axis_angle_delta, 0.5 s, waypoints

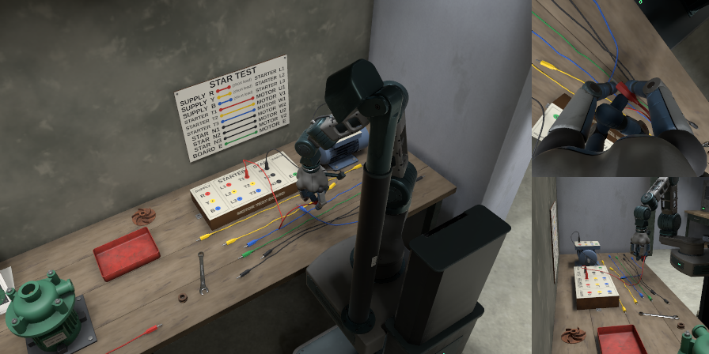R 385 3 887, 0 -7 -100, 0 100 -7, 0, tips 0 -19 162, 24 0 161, 0 -23 98, 4 0 143. Base. Camera -532 624 2006, 67 -32 -67, -49 -87 -7

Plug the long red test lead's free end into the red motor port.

position: -4.8 5.6 -2.0; rotation: -0.02 0.00 -1.00 21.1; thumb: 0.0 0.2 -0.5; index: -1.7 0.0 -0.7; middle: 0.0 -0.1 0.0; ring: 0.7 0.0 -0.5
base: 0.0 0.0 0.0
